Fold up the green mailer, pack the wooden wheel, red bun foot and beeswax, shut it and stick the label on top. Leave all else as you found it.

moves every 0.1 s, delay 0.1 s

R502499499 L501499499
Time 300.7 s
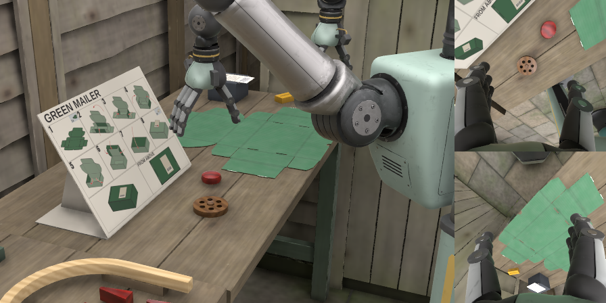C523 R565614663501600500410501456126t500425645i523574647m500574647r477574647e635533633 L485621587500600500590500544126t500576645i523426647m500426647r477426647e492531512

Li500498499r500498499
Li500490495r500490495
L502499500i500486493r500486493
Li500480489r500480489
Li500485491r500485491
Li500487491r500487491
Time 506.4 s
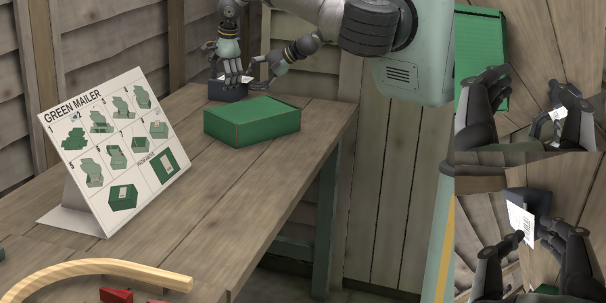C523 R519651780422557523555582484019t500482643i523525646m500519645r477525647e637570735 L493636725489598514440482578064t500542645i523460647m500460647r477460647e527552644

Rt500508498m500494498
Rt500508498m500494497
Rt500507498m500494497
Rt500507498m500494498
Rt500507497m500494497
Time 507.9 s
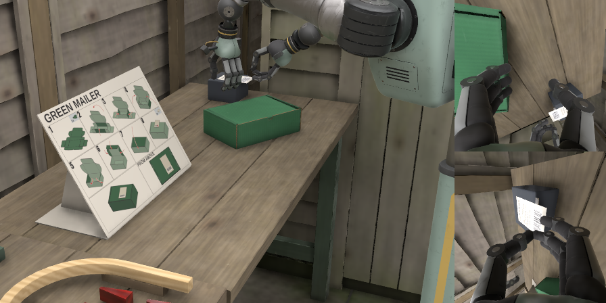C523 R520639778423559523556581483000t500498641i523525646m500510642r477525647e641564736 L493636725490598514440483578064t500542645i523460647m500460647r477460647e527552644

R506461468498505495500e506468499
R510476457498509496500
R514490450499511498500
R515497447500512499500
R516499447500512500500
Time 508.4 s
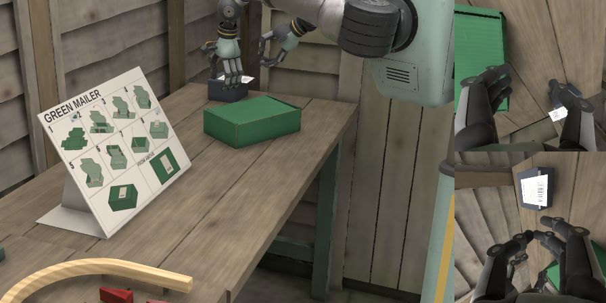C523 R527626758431564532558577473000t500498641i523525646m500511642r477525647e648550737 L493636725490598514440482578064t500542645i523460647m500460647r477460647e527552644

R515499446500512500500
R515500446500512499500e474491496
R515499446500512500500
R514499445500512500500
R510501445500512499500e433491480
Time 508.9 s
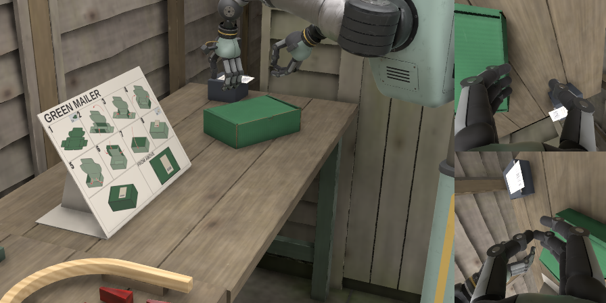C523 R536625729439564547550577460000t500498641i523525646m500511642r477525647e640547735 L493636725489598514440482578064t500542645i523460647m500460647r477460647e527552644

R502500446500511499500e421487468
R485499450500508500500e422479456
R470500455500505500500e429472446
R461501462500503499500e442472443
R461501468e458478449
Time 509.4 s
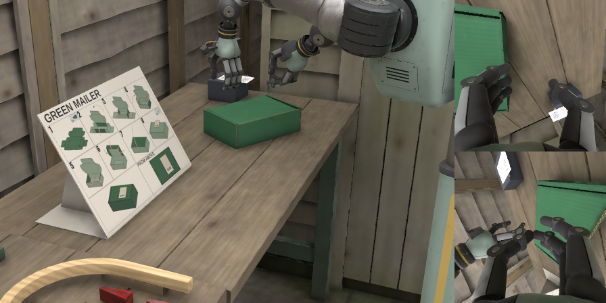C523 R529626704446564555544577454000t500498641i523525646m500511642r477525647e602536716 L493636725490598514440482578064t500542645i523460647m500460647r477460647e527552644

R475500481e477488468
hold
hold
R502500500
R501500502500499500500t500486504i500493501m500507505r500493500
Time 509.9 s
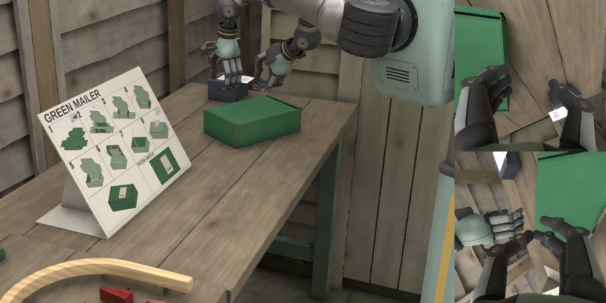C523 R520626698448565556544576453000t500498641i523525646m500511642r477525647e590530701 L493636725490598514440482578064t500542645i523460647m500460647r477460647e527553644

R502502520500495500500t500479504i500497500m500511505r500497499
R504504540500490500500t500477504i500501500m500513504r500501500
R506506551499488500500t500484502
R506506553499488499500r500503500e562517551
R505506552500487499500e566528548
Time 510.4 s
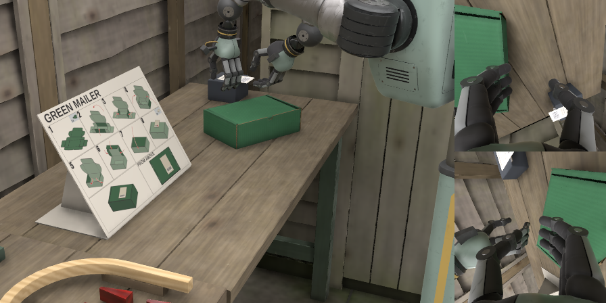C523 R521629715441565547551576459029t500476645i523524647m500523647r477524647e605531716 L493636725490598514440482578064t500542645i523460647m500460647r477460647e527552644

R505505552500487500500m500501500e564532539
R505505551500487500500m500501500e556531528
R504505551500487500500e546529519
R504506551500488500500e535524512
R505507551500488500500
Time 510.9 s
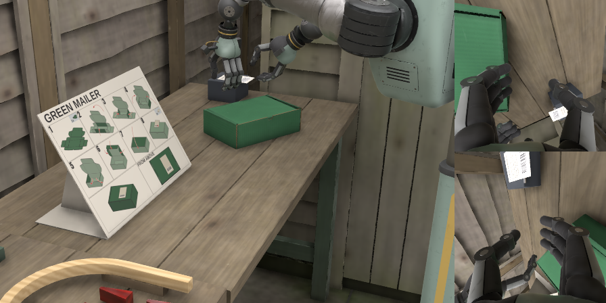C523 R523632743432566532560575472033t500473645i523525647m500525647r477525647e636546734 L493636725489598514440482578064t500542645i523460647m500460647r477460647e527552644

R506510548500490501500e520522505
R508515545501492503500
R511522542502495505500
R511526539502498507500
R500528532502500506500
